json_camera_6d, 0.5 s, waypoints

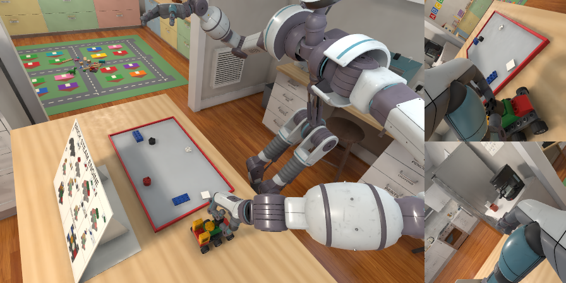R -250 -550 1043, -29 79 -54, -96 -21 21, 119, tips 21 -14 152, 30 130 154, 6 130 155. L 14 268 755, -38 76 52, 53 64 -55, 13, tips 24 -34 133, 26 -80 135, 9 -56 79. Base. Camera 783, 10 -73 -67
{"right": {"position": [-0.250, -0.550, 1.043], "rotation": [-0.053, -0.573, -0.818, -0.957, -0.206, 0.206], "gripper": 0.119, "thumb": [0.021, -0.014, 0.152], "index": [0.030, 0.130, 0.154], "middle": [0.006, 0.130, 0.155]}, "left": {"position": [0.014, 0.268, 0.755], "rotation": [0.757, -0.073, 0.650, 0.534, 0.641, -0.550], "gripper": 0.013, "thumb": [0.024, -0.034, 0.133], "index": [0.026, -0.080, 0.135], "middle": [0.009, -0.056, 0.079]}, "base": [0.000, 0.000, 0.000]}

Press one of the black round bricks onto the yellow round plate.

{"right": {"position": [-0.250, -0.550, 1.043], "rotation": [-0.053, -0.573, -0.818, -0.957, -0.206, 0.206], "gripper": 0.119, "thumb": [0.021, -0.014, 0.152], "index": [0.030, 0.130, 0.154], "middle": [0.006, 0.130, 0.155]}, "left": {"position": [0.013, 0.275, 0.762], "rotation": [0.757, -0.073, 0.650, 0.534, 0.642, -0.550], "gripper": 0.000, "thumb": [0.026, -0.050, 0.127], "index": [0.029, -0.063, 0.128], "middle": [0.009, -0.055, 0.080]}, "base": [0.000, 0.000, 0.000]}
